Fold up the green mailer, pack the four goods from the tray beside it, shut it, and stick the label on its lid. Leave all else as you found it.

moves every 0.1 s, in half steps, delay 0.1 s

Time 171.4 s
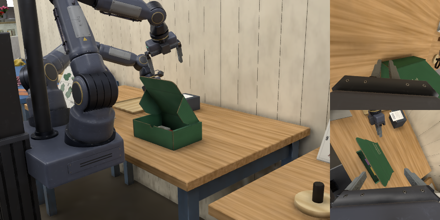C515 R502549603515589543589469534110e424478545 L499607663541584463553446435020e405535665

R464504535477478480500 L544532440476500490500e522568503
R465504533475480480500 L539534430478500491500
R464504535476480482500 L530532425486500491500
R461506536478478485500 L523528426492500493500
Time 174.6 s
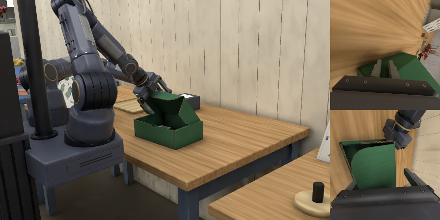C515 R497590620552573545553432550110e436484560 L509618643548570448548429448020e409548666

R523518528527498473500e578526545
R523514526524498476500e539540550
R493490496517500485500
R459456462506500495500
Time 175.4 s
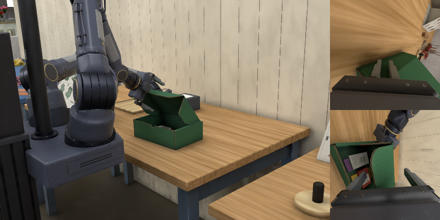C515 R492580616559562552546422542110e434477548 L509618642548571448548429448020e408548666

R488464498491498514500e554466450
R494466494489500513500e594464448
R493462487487500515500e603472440
R490450486481500519500
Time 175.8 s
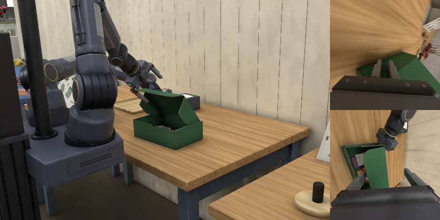C515 R490573615551572547553431549110e449470536 L509618642548571448548429448020e409548666

R495448490478500524493
R509466505475500528500
R518488516478500523500
R511498512488498513500
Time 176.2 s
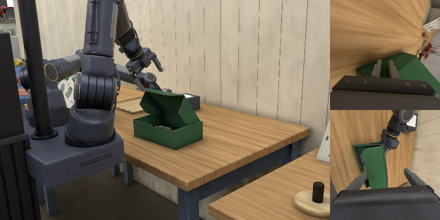C515 R491564615537587533564450558110e466470531 L509618642548571448548429448020e409548666

R501500503
R499498497500500500493
hold
R501500498502500501493
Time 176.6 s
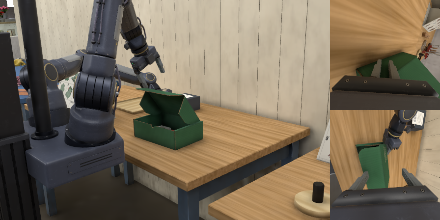C515 R492564617534589530566455560096e467471532 L509618642548571448548429448020e408548666

hold
R499498497500500500493
hold
hold
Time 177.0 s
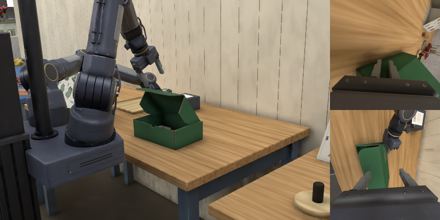C515 R492564617534589530566455560082e467471532 L509618642548571448548429448020e408548666

hold
R501514496500496500500 L497498501500496500500
R501530496502492501500 L497498503500492500500
R499542491502494501497 L497498503502492501500
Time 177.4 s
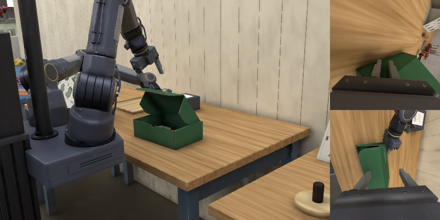C515 R492566617533589531564455562082e467471533 L509618642549571449549429449020e408547666

R493546489500498500497
R491550489500498500497 L499498497500500500500
R493554489
R496552492500500500500
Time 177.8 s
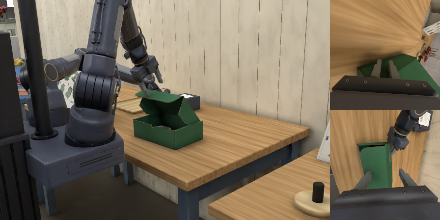C515 R490577615532589533563455563079e466472538 L509618642550571450550429450020e407546666

R499554497
R505554504497500501500
R508554507495500503500
R508552507494500506500
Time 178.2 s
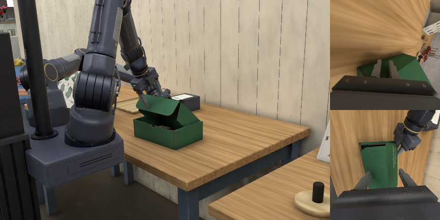C515 R491588615531590531564457564079e465476548 L509618642550571450550429450020e407547666

R507556504491500510500
R504556501488500513500
R501554498487500515506
R495540494482500517500
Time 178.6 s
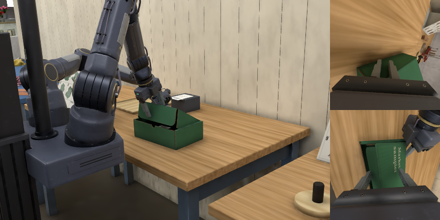C515 R491602616522595522568470567079e475483555 L509618643550571450550429450020e407546666

R491528489478500523500
R486524485475500526500
R486522483475500526500
R489522488484498516500
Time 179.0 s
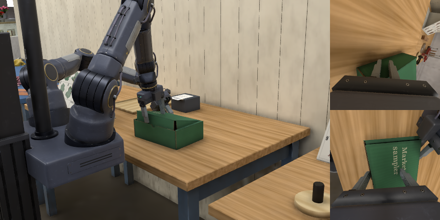C515 R489606614508599507571489570085e487490557 L509618643550571450550429450020e407547666

R494522492
R495514494499500504500
hold
hold
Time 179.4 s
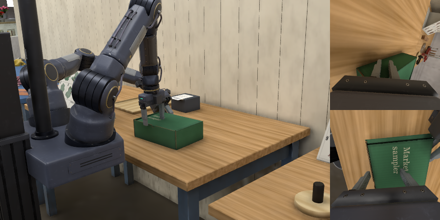C515 R489609613503600504571495570085e488492558 L509618642550571450550429450020e407546666

hold
hold
R497458495497500501503 L508478513
R497412495 L518456524
R503386499500500500500 L513440525
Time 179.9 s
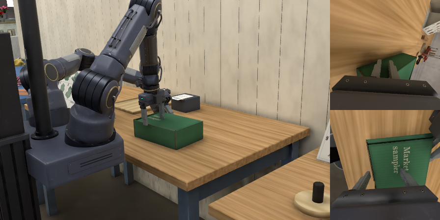C515 R489604613503600503571496570085e488488553 L510615645550571450550429450020e408545665

R511394497501500498493 L501438517
R547426496507504490500 L492436512
R585460497514506483500 L486438506500500500540e483468501
R605488493515508478500 L478440504500500500540e474470502
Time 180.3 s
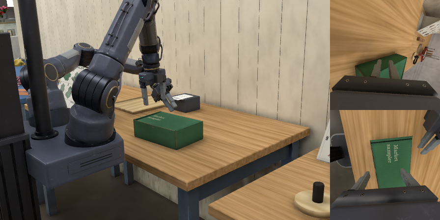C515 R495585613508599507572490569084e487482543 L510602648550571450550429450020e406537665

R611504495516508476493 L469444499500500500540
R611510495516508476500 L457458489500500500540
R613512495519508474493 L448472479500500500540
R613512494519508474500 L443482474500500500540
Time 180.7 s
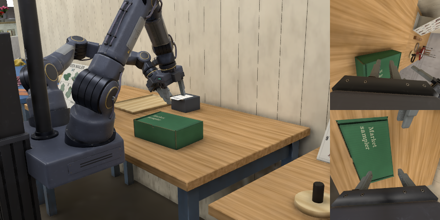C515 R519586612525595517572470562068e489482542 L503592648550571450550430450039e397529666

R611512493519508474493 L440490471500500500534
R611510493519508474500 L441496469
R613510494519508474493 L441498469e448488500
R613510494519508474500 L441498469e448490498
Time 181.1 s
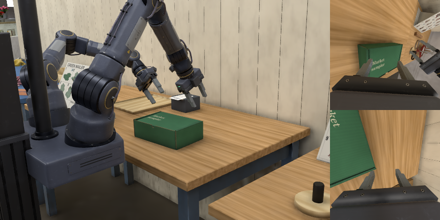C515 R544589611543586527568449553054e491485545 L490590642550571451550430450080e385524665

R611512495519508474493 L443500469e451486495
R611512493519508474500 L441500469
R611510493517508474493 L441498469
R609506494516508476500e473584605 L441498469
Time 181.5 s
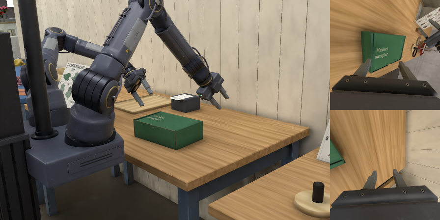C515 R568592610559573534560432541040e487494562 L478590635550571451550430450080e374520663

R611504495519506474493e487600594 L441498469
R611504493519506474500e505612579 L443498469
R611504495519508472494e516618562 L443500467
R613506494519508472500e532624544 L441500467
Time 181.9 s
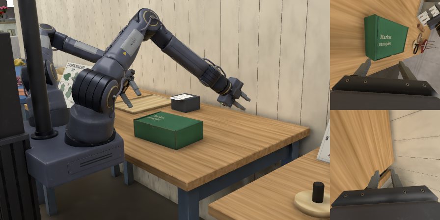C515 R592593609573557539549418529026e488516578 L465590629550571451550430450080e363516659

R600506494516506476500e536614526 L446498471
R560504496511504485500 L466498481
R520502498
L497500497
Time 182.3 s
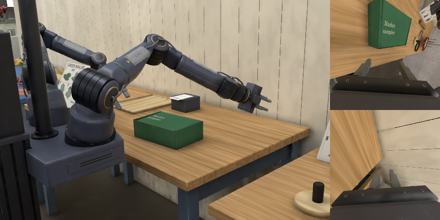C515 R609595608581543541538410519026e493531581 L456590624550571451550430450080e357513656

hold
hold
R501498498
B500502501
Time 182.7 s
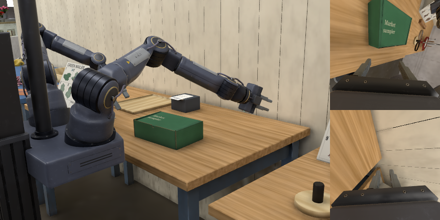C515 R609595608581542541538409519026e493531581 L456590624550571450550430450080e357513656

B499509503
B497518506
B495528509
B494537512
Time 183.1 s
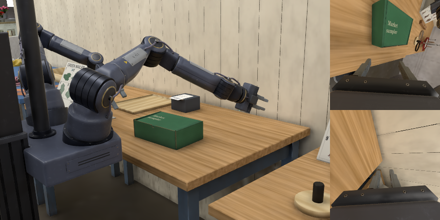C515 R602595616580542542538409519026e486531587 L449590629551571451551430451080e349513660

B493545515
B492552517
L498498499 B491558519
B490562520
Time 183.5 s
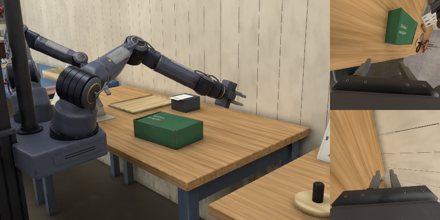C515 R581595639578542546537409521026e467531604 L427590645553571454553430453080e326513671

B489567522
B489569523
B489569523
B489566522
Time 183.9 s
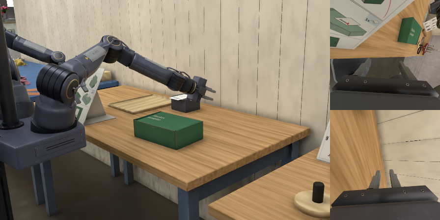C515 R550594669575542551535409524026e439531627 L396590665556571457556429457080e294513683

B489565521
B490561520
B491557519
B493548516
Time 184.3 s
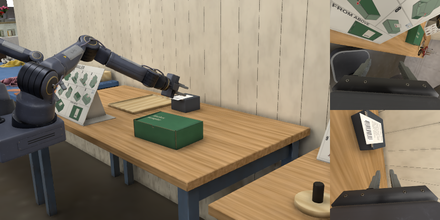C515 R520594694572542555533409526026e412531645 L368590680559571461559429461080e264513693

B494542514
B495534511
B496524508
B498514505
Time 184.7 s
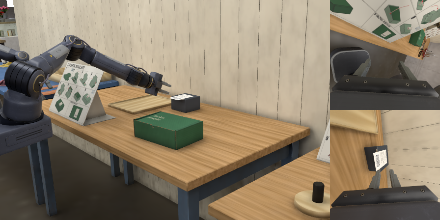C515 R503594707570542558533409527026e397531654 L351590689560571463560429463080e247513697

hold
hold
hold
hold
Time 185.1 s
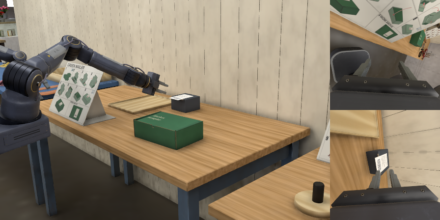C515 R502595708570542558533409527026e396531655 L350590689560571463560430463080e246513698

hold
hold
hold
R508520500506500494500
R514540502511500487500
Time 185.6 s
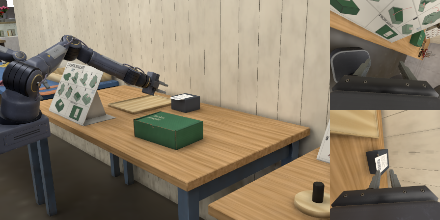C515 R502595709570541558532409526026e395535656 L350590689560571463560430463080e246513698

R517552505514500483500
R518546508514500481500
R525538514514500483500
R529530522513500485500
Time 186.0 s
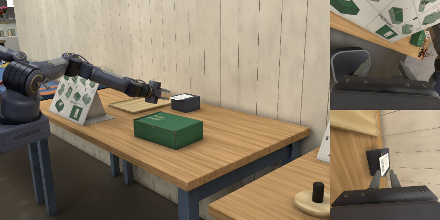C515 R506605710574528561521404518026e394559658 L350590689560571463560430463080e246513698

R532518525
R527506521
R517498512
R506498502
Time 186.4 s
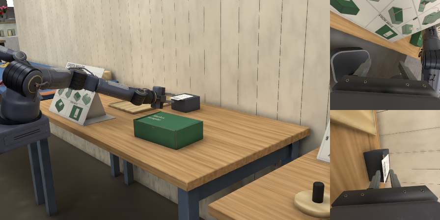C515 R513609716575521562516402513026e400567654 L350590689560571463560430463080e246513698

hold
R499496497500500500474
R499498497
hold
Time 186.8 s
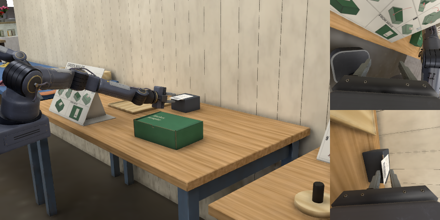C515 R513609716575521562516402514023e400567654 L350590689560571463560430463080e246513698

hold
R501498498
hold
hold
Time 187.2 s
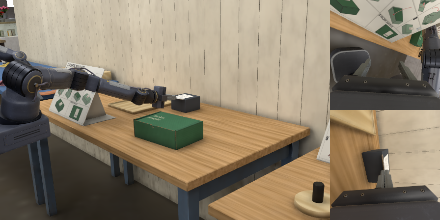C515 R513608716575521562516402513000e400567654 L350590689560571463560430463080e246513698

hold
R499492497499500502500
R499484496497500503500
R497476495497500503500
R495476494497500503500
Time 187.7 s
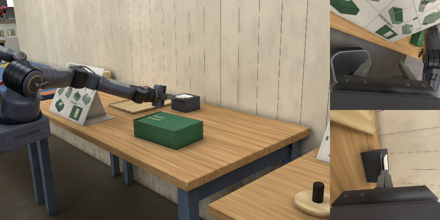C515 R513606716575523562517403515000e400562655 L350590689560571463560430463080e246513698

R497476495499500504500
R496472492496500505500
R494442486494500506500
R489412476493500510500
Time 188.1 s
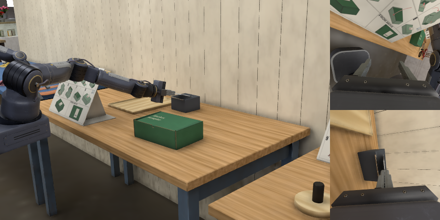C515 R512598714574527561521404518000e400551656 L350590689560571463560430463080e246513698

R486412452493498510500e495376490
R486430424493498508500
R489464400496498505500
R492484391499496502500
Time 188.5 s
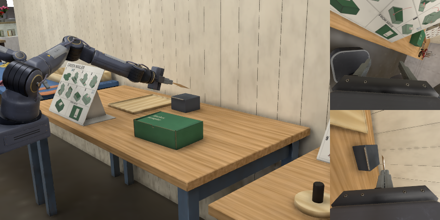C515 R509584700572534561526406522000e397528654 L350590689560571463560429463080e246513698

R496496386500496500500
R496498386500496500500
R495500381e523488486
R495500381500496500500e530490484
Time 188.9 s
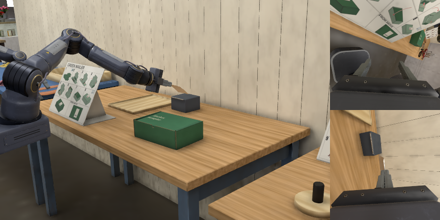C515 R508583676570534563526406523000e400523651 L350590689560571463560430463080e246514698

R496500379e537494482
R495498381501496498500e545498478
R495500381
R496500386500496500500
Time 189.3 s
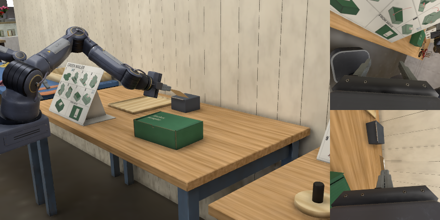C515 R506583652568534564525406523000e409522647 L350590689560571463560430463080e246513698

R496498386500496500500
R495498381500496500500e560508462
R494498385
R494500387500496500500
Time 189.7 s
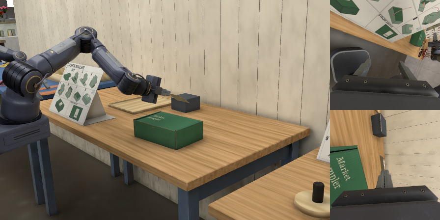C515 R505583627567534566525406524000e421523638 L350590689560571463560430463080e246514698

R492500384
R492500391500496500500e562520442
R495498436e539520464
R499498477e515510486
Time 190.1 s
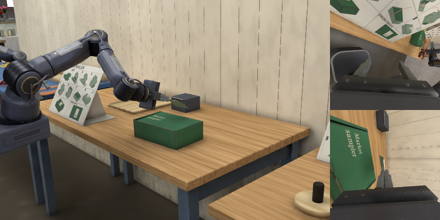C515 R504583607565534568524406525000e434526627 L350590689560571463560430463080e246513698

hold
hold
hold
hold
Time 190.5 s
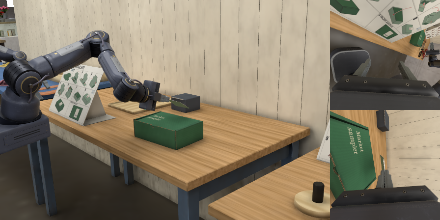C515 R504583607565534568524406525000e434526627 L350590689560571463560430463080e246513698

R497498501
hold
hold
hold
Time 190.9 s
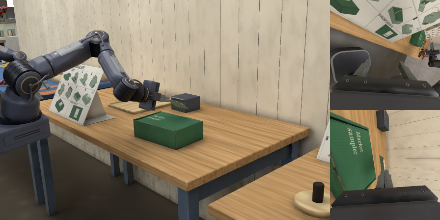C515 R504583607565534568524406525000e434526627 L350590689560571463560430463080e246513698

R494514498
R488530498
R486536498501502498500
R486536498
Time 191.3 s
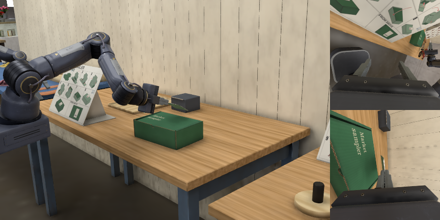C515 R502589607566534567524406524000e435529628 L350590689560571463560430463080e246513698

R490534497
R495534496
R495532494
R492530493
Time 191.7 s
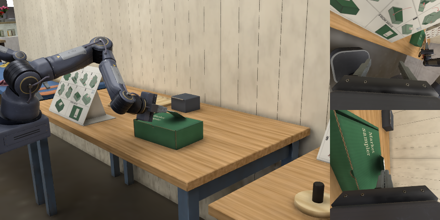C515 R501596606566534567523406524000e437533627 L350590689560571463560430463080e246513698

R490530491
R490530491e506530500
R490530491
R492528491500500500513
